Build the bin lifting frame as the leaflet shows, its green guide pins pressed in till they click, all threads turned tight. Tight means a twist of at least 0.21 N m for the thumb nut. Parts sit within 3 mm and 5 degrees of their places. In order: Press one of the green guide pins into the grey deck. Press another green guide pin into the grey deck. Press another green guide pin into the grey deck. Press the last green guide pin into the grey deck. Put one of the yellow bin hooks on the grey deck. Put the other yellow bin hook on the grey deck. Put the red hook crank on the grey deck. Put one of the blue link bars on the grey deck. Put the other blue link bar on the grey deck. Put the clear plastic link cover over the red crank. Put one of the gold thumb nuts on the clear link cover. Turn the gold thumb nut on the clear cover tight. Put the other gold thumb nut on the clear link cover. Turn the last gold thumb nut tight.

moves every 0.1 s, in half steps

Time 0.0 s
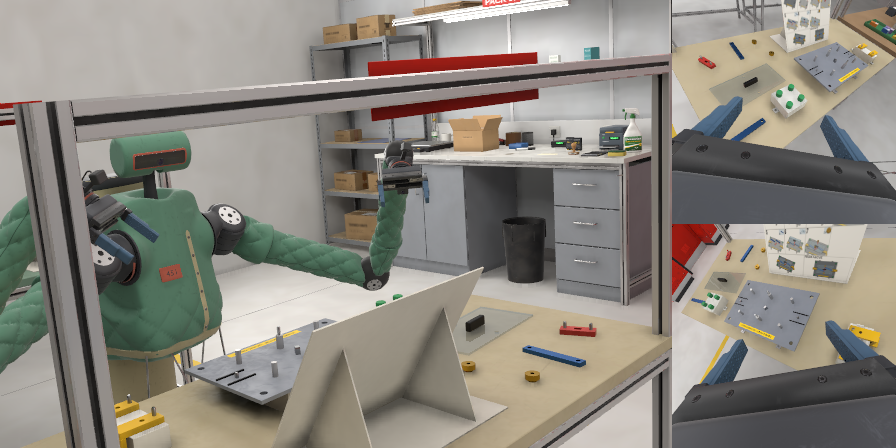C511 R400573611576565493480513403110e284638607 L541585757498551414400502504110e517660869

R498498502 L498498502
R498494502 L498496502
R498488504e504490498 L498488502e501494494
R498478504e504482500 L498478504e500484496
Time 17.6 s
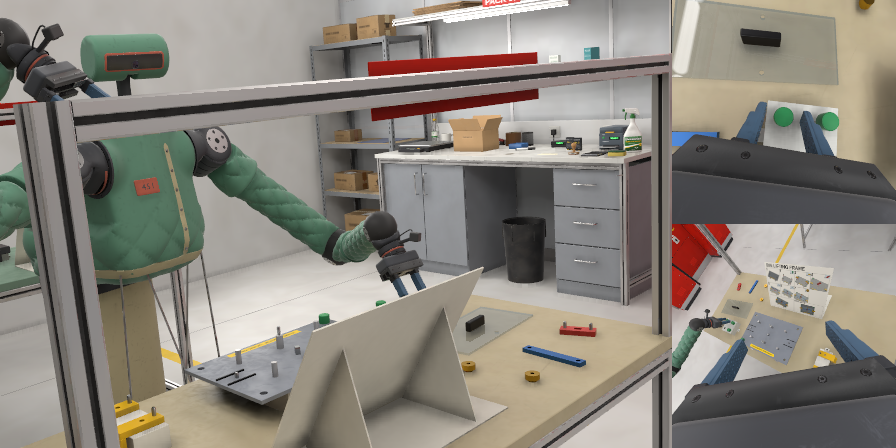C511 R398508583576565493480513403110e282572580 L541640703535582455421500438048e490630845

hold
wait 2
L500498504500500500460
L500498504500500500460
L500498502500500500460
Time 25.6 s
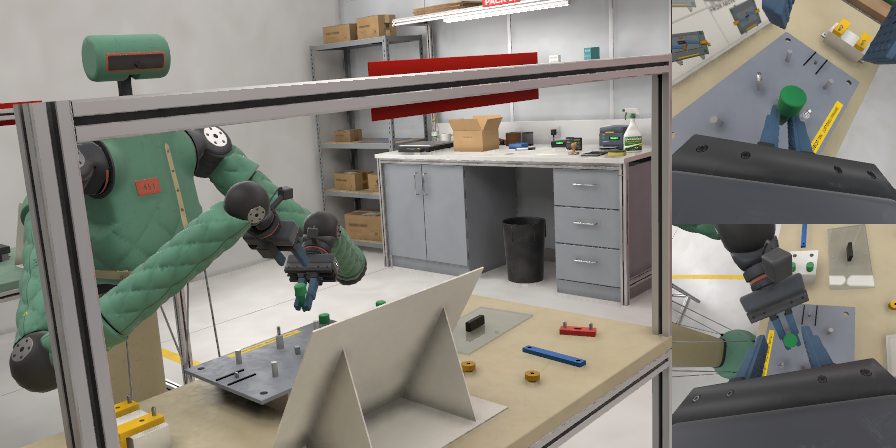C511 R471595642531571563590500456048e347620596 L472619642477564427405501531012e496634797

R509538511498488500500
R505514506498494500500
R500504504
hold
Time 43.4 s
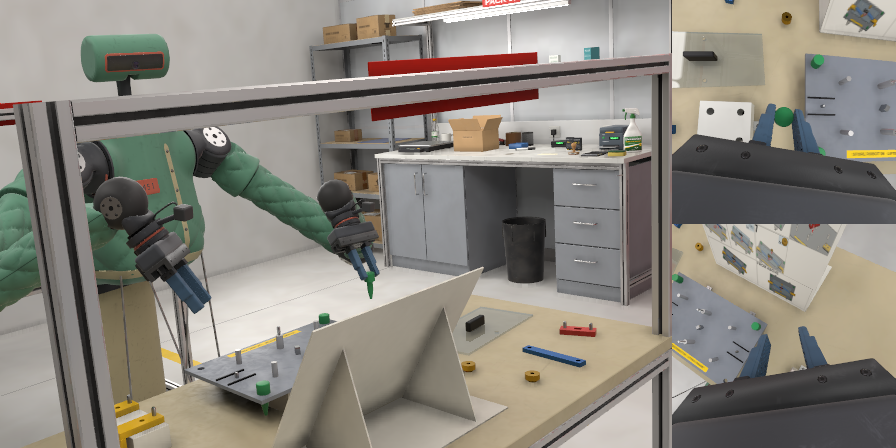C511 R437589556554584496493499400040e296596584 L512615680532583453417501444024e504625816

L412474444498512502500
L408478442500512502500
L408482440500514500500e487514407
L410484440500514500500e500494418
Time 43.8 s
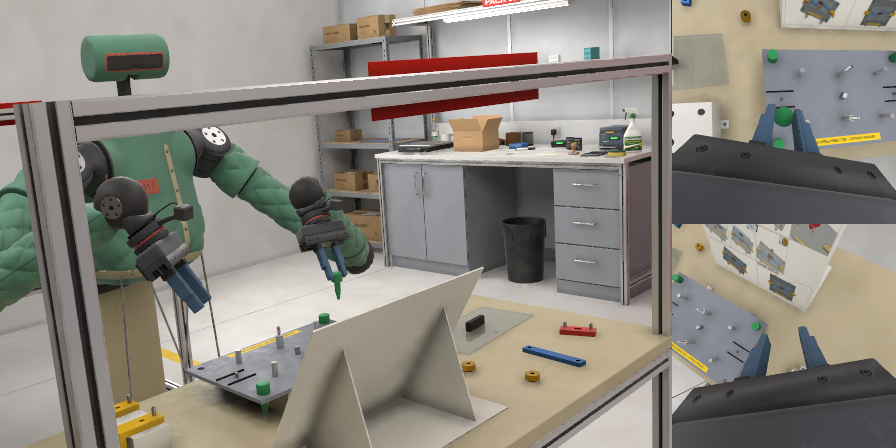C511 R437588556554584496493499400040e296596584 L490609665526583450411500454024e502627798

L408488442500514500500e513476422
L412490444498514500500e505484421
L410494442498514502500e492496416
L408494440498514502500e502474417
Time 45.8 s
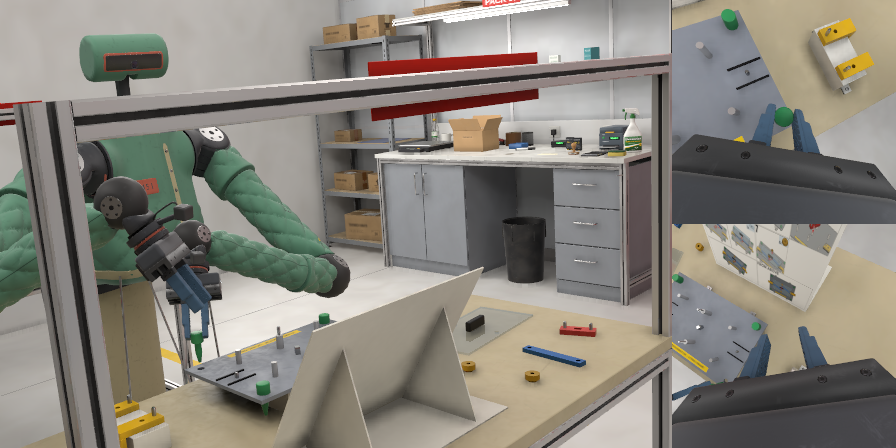C511 R437588556554584496493499400040e297596584 L419623617506582444401500489024e484626741

L500512504
L500526504502500500500
L500534504
L500534502
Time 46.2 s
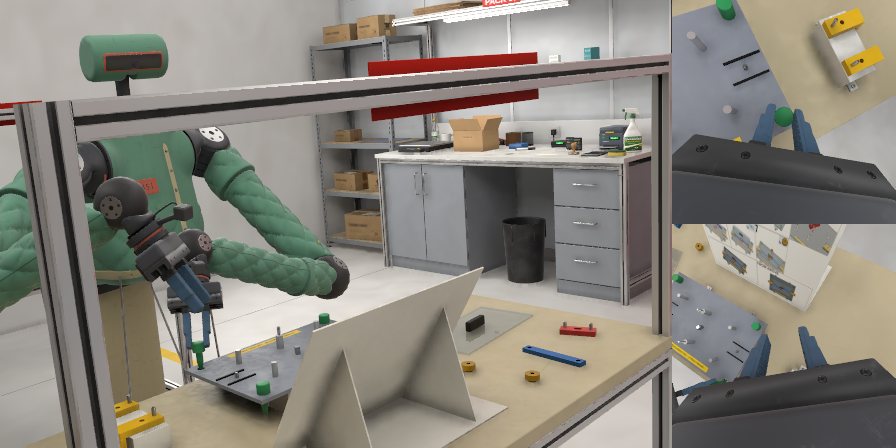C511 R437588556554584496493499400040e297596584 L419628617506583444401500489024e484628743

L500534502
L500532502
L500536504
L500538504500500500500
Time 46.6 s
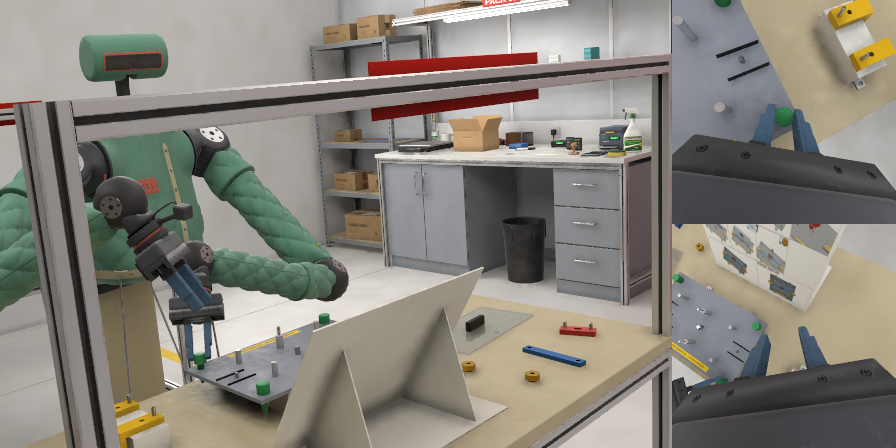C511 R437588556554584496493499400040e297596584 L419635617506582443401500489024e483630746

L500538502
L500530502
hold
L500520502
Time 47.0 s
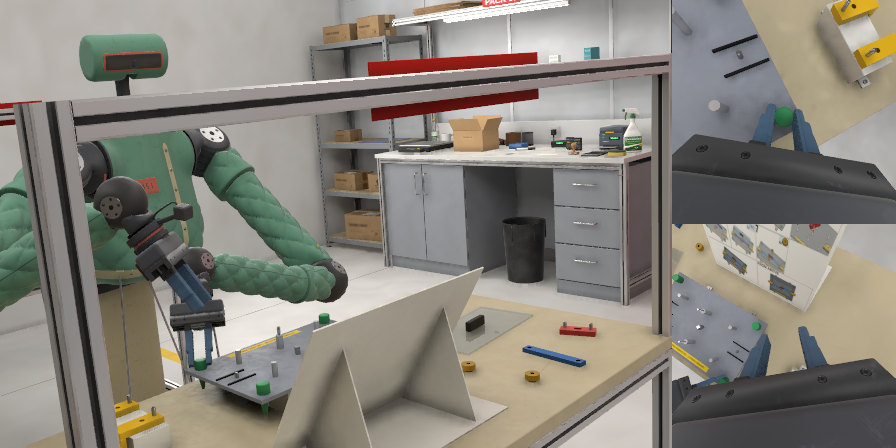C511 R437588556554584496493499400040e297596584 L419638617506582443401500489024e483632748

hold
hold
L500508502
L500498502
L500494504
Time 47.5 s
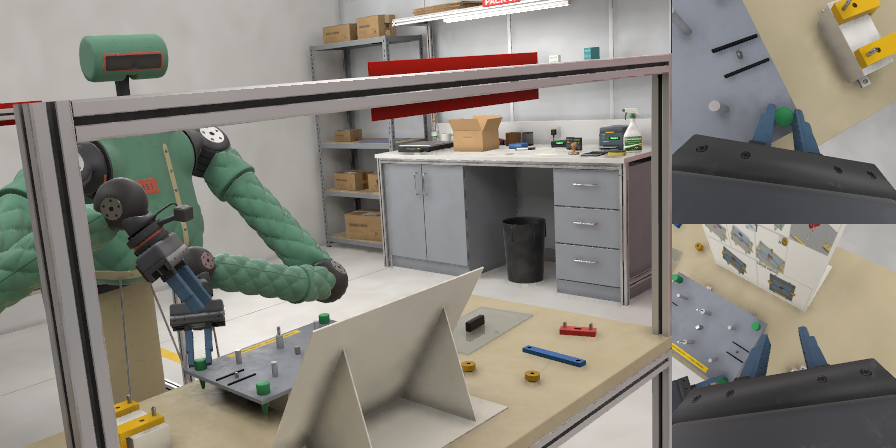C511 R437589556554584496493500400040e297597584 L419638617506582444401500489024e483632747

hold
hold
hold
L500494504500500500532
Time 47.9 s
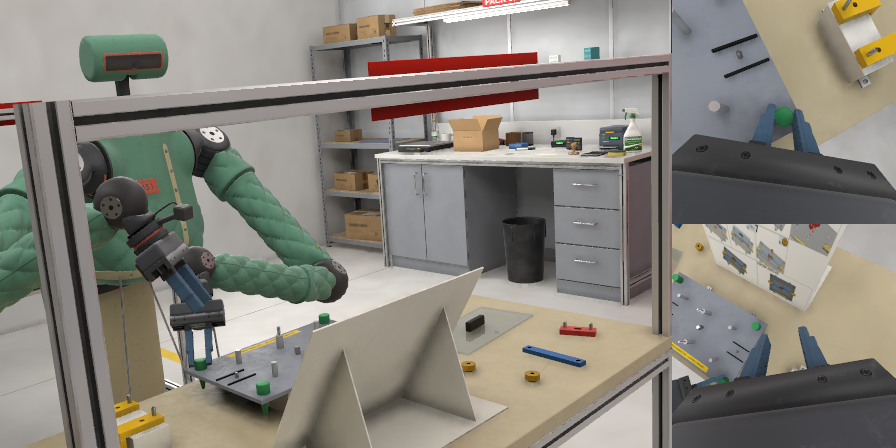C511 R437588556554584496493499400040e297596584 L419638617506582444401500489024e483631747

hold
hold
hold
L498494502
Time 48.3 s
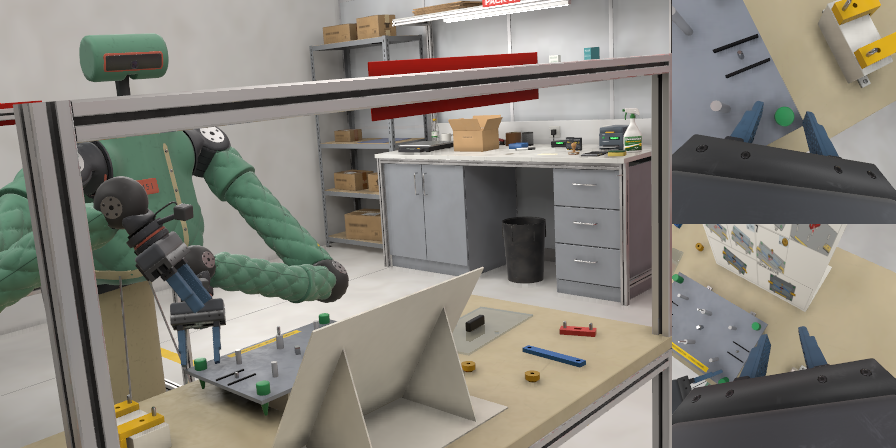C511 R437588556554584496493499400040e297596584 L419637617506583444401500489056e483631747

L498476502
L496458498500502500500
L484454483500512500500
L469464465498524500500
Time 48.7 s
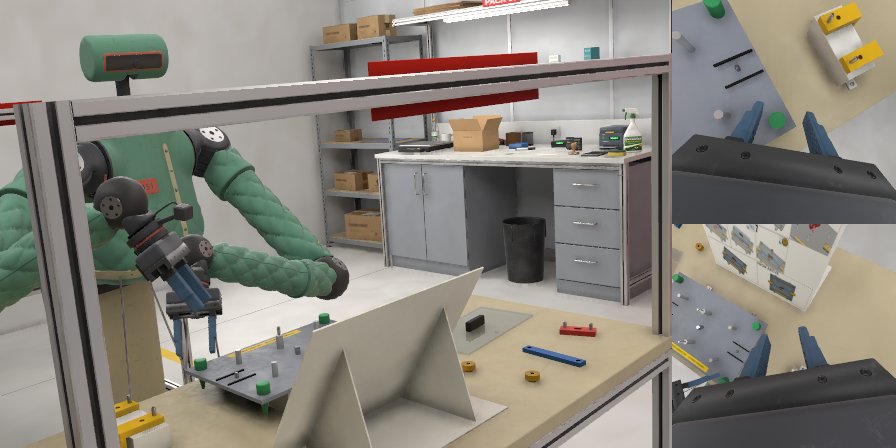C511 R437588556554584496493499400040e297596584 L417630614502583444400500495056e483628743

L457476452498532498500
L451484444498534500500
L450490442498534500500
L450494442498536500500e475480448
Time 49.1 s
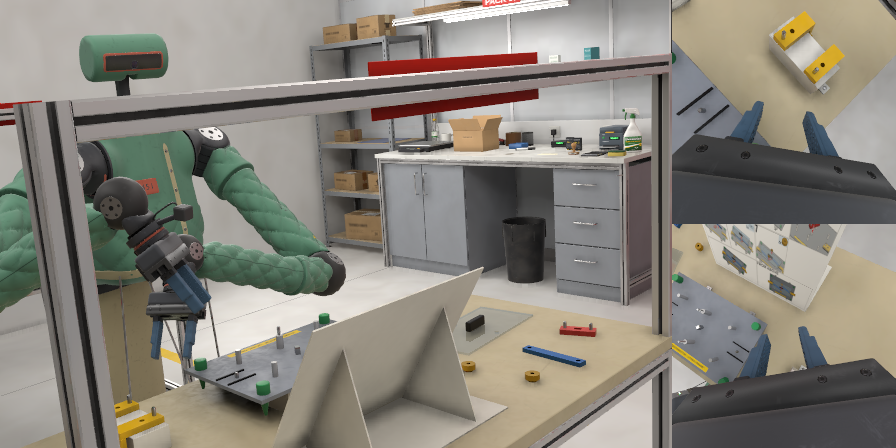C511 R437589556554584496493499400040e297596584 L407628601488582444402500521056e481622732

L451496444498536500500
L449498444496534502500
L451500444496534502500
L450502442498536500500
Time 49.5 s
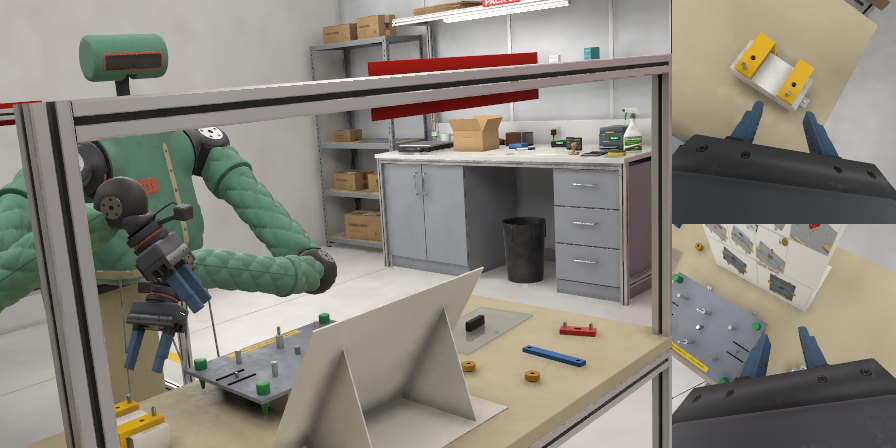C511 R437588556554584496493499400040e297596584 L397628590475581447410500543056e476617722

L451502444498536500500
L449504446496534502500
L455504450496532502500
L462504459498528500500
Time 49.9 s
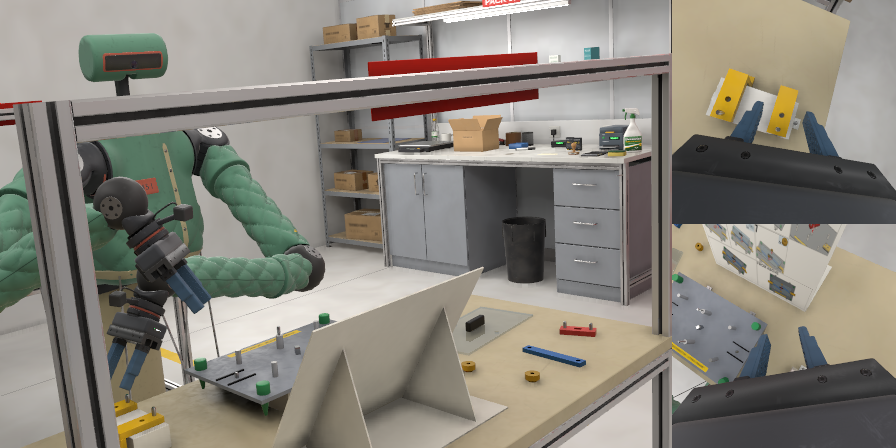C511 R437588556554584496493499400040e297596584 L386630576460580455425500566056e469612711

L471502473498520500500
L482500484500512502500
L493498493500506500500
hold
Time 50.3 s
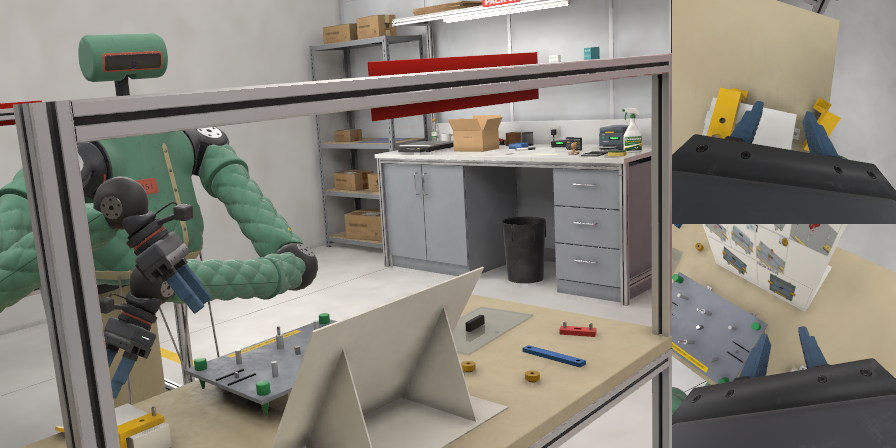C511 R437588556554584496493499400040e297596584 L382631573457580459431500572056e465609706

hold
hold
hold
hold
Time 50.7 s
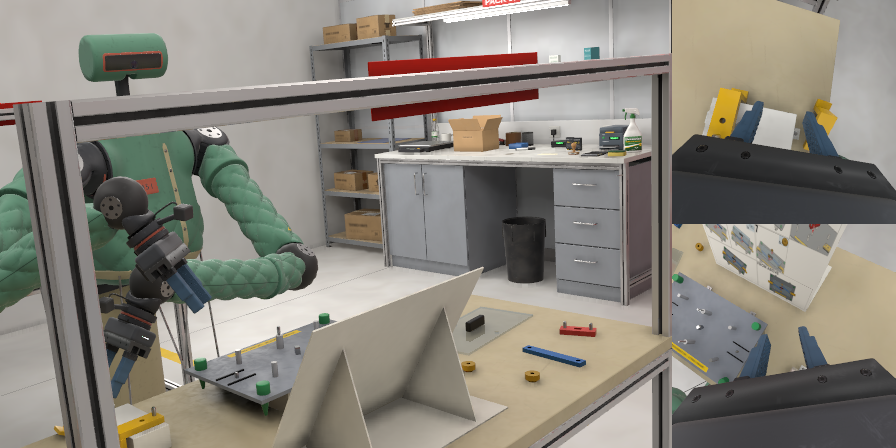C511 R437588556554584496493499400040e297596584 L382631573457580459431500572056e465609706

L487500515498502502500
L475502530496506504500e489524509
L462506546494510505500e490534517
L453510555495512507500
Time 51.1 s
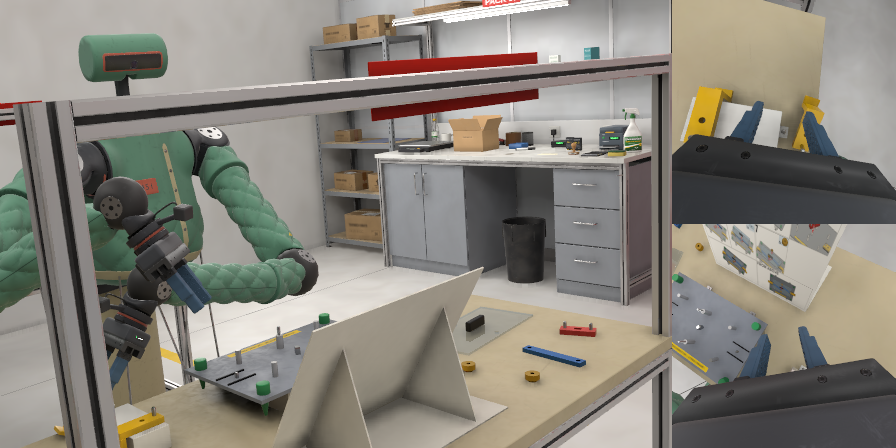C511 R437588556554584496493499400040e297596584 L376632579453578459435500576056e465613709

L449516557495512507500
L454522550495510507500
L469524535496508504500
L484528520498506504500
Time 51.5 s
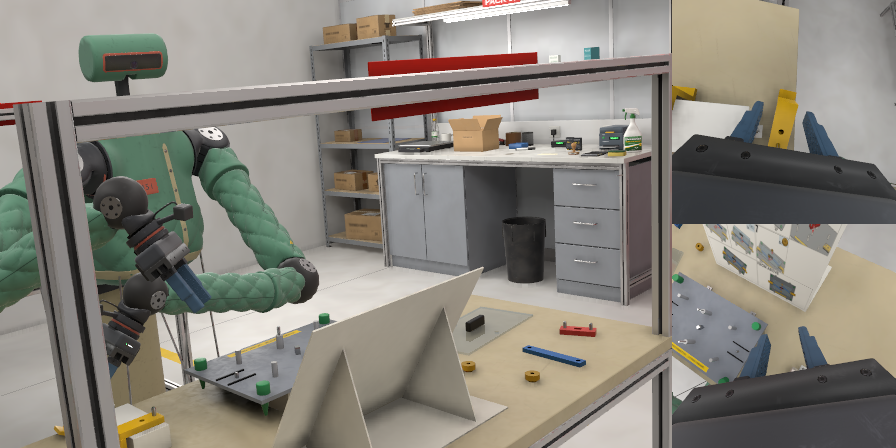C511 R437588556554584496493499400040e297596584 L369637588447575459439500580056e464621715

L493534511
L495542509
L496534504
L498520502
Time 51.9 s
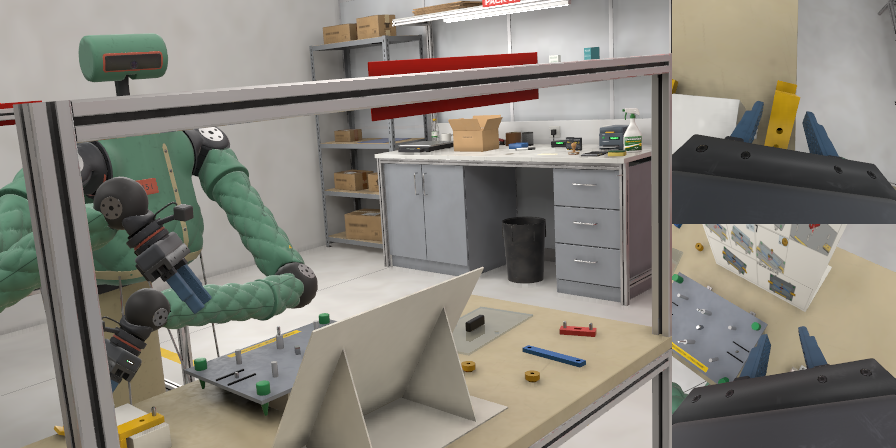C511 R437588556554584496493499400040e297596584 L368645589446574460441500580056e463624717

L500508502
L500500504
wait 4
L498496502500500500460
L498496502500500500460
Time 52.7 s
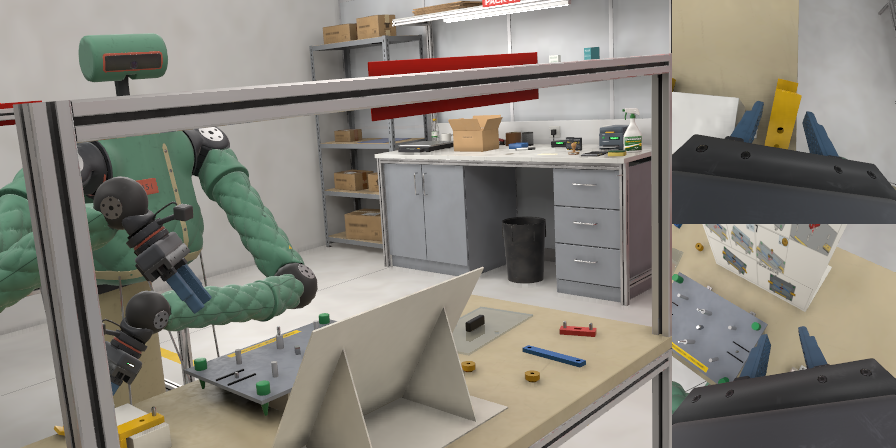C511 R437588556554584496493499400040e297596584 L368646589446574460441500580056e463625717

L500496502500500500460
hold
hold
hold
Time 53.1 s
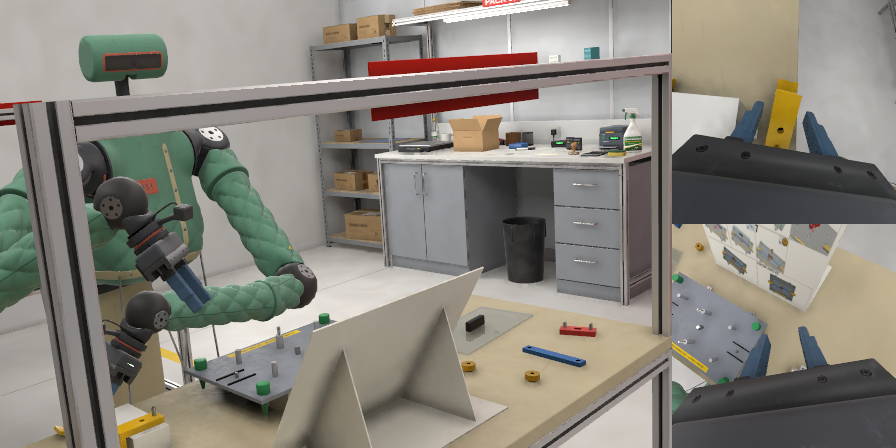C511 R437588556554584496493499400040e297596584 L368646589446574460441500580052e463625717

L498498504498500500460
L498498504498500500466
hold
hold
L500488502500500500500
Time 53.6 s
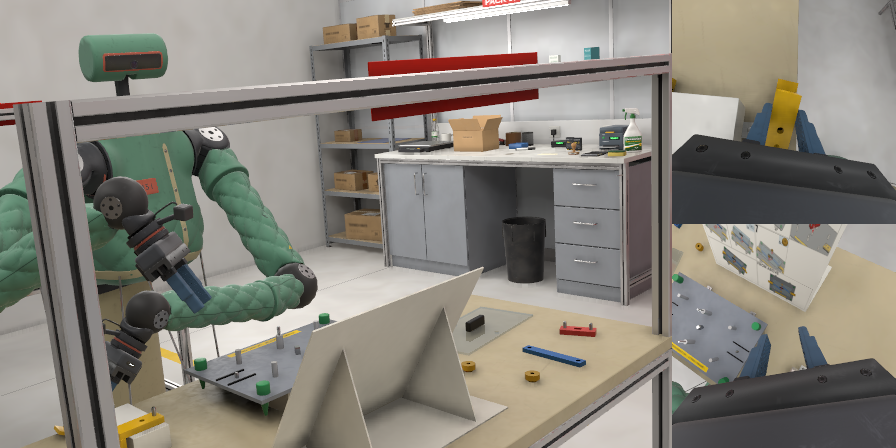C511 R437588556554584496493499400040e297596584 L368646589446574460441500580033e463625718

L500474502
L498454502
L498438504e498482480
L515428507502500496500
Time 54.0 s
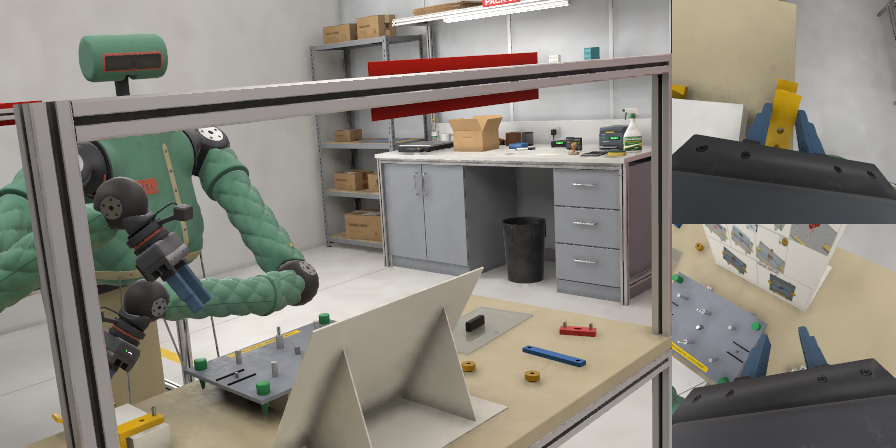C511 R437588556554584496493499400040e297596584 L368638589446574460440500580033e464622716

L539428508507498491500
L569438510511496487500
L588456516513494485500
L604468516512494483500
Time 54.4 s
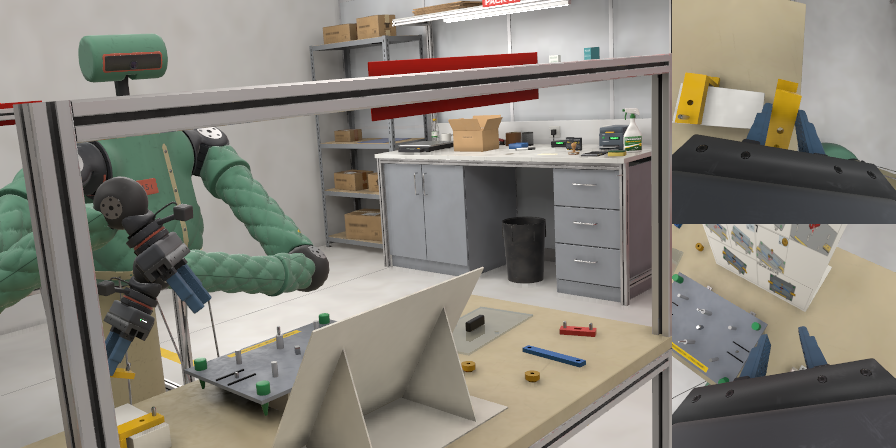C511 R437588556554584496493499400040e297596584 L381626591454581464438500579033e473611714

L610478516514494483500
L608486516515494485500e541460508
L612492518515494485500e539464512
L608498518512496483500e537464513
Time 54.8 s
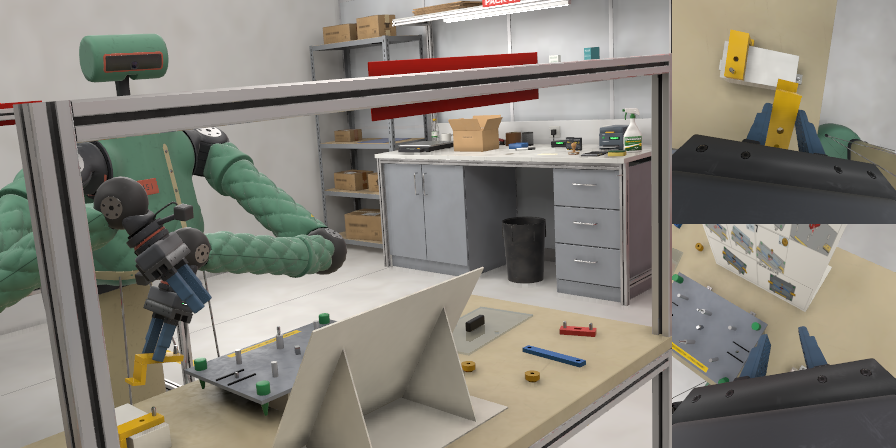C511 R437588556554584496493499400040e297596584 L404623594465589471435499576033e484602717

L612500518514494483500
L604502518515494485500
L598504517513496487500
L580506513509496489500
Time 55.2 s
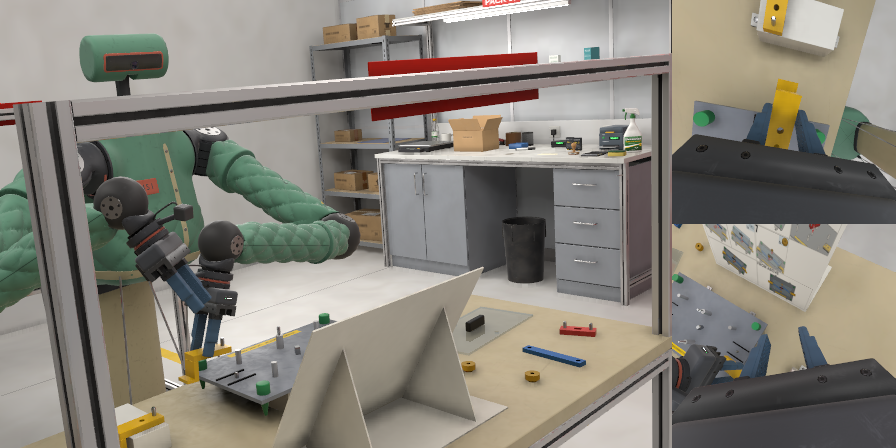C511 R437588556554584496493499400040e297596584 L427625597477595479432500573033e493594721

L555506511507496491500
L529500507
L511496505502500498500
hold
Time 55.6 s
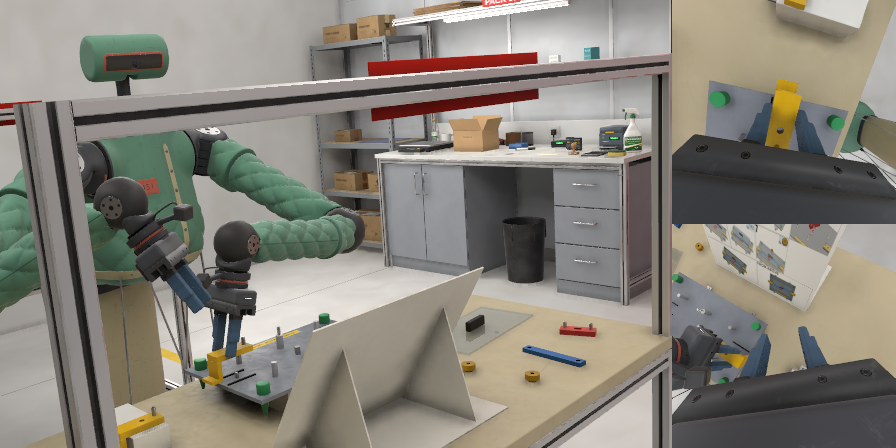C511 R437588556554584496493499400040e297596584 L435626598481597482431500572033e496592723

hold
L498508502
L500522502500498498500
L500530504
